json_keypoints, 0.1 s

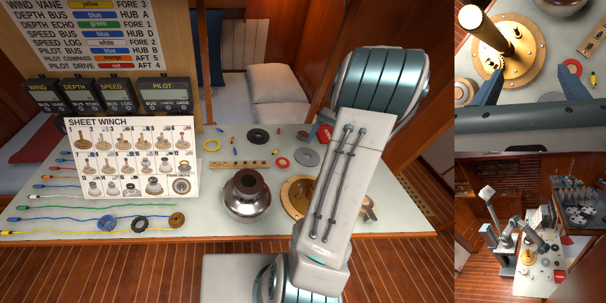R 451 -173 184, -34 36 -87, 73 68 0, 75. Base. Head -1 47. Camera 3 149 647, 68 -1 -73, -1 -100 0
{"arm": {"points": [491.4, -216.0, 288.8, 416.4, -205.1, 184.4, 486.1, -140.5, 184.3]}, "base": [0.0, 0.0, 0.000], "head": [-0.014, 0.823]}

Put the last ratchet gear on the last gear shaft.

{"arm": {"points": [490.6, -159.0, 293.3, 415.0, -153.3, 188.9, 480.0, -83.9, 188.9]}, "base": [-0.1, 0.0, 0.000]}
